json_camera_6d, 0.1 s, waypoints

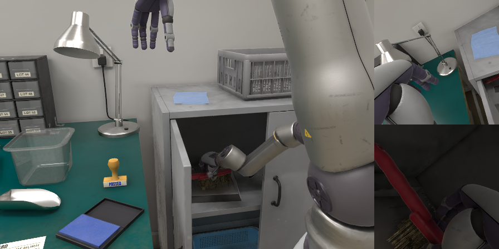R 95 218 1278, 4 73 69, -54 -56 63, 30, tips 17 27 136, 25 74 138, 5 73 138, -14 71 134. L -69 -193 712, 1 95 31, 50 26 -82, 106, tips 17 12 136, 28 -115 137, 5 -116 138, -18 -116 134. Camera 1157, -1 -95 -31
{"right": {"position": [0.095, 0.218, 1.278], "rotation": [-0.842, 0.393, -0.368, -0.537, -0.562, 0.628], "gripper": 0.030, "thumb": [0.017, 0.027, 0.136], "index": [0.025, 0.074, 0.138], "middle": [0.005, 0.073, 0.138], "ring": [-0.014, 0.071, 0.134]}, "left": {"position": [-0.069, -0.193, 0.712], "rotation": [0.864, -0.167, 0.476, 0.504, 0.262, -0.823], "gripper": 0.106, "thumb": [0.017, 0.012, 0.136], "index": [0.028, -0.115, 0.137], "middle": [0.005, -0.116, 0.138], "ring": [-0.018, -0.116, 0.134]}}

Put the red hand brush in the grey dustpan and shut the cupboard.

{"right": {"position": [0.095, 0.217, 1.278], "rotation": [-0.842, 0.393, -0.368, -0.537, -0.563, 0.628], "gripper": 0.015, "thumb": [0.017, 0.057, 0.126], "index": [0.024, 0.057, 0.133], "middle": [0.005, 0.063, 0.134], "ring": [-0.013, 0.066, 0.132]}, "left": {"position": [-0.069, -0.193, 0.712], "rotation": [0.864, -0.167, 0.476, 0.504, 0.262, -0.823], "gripper": 0.106, "thumb": [0.017, 0.012, 0.136], "index": [0.028, -0.115, 0.137], "middle": [0.005, -0.116, 0.138], "ring": [-0.018, -0.116, 0.134]}}
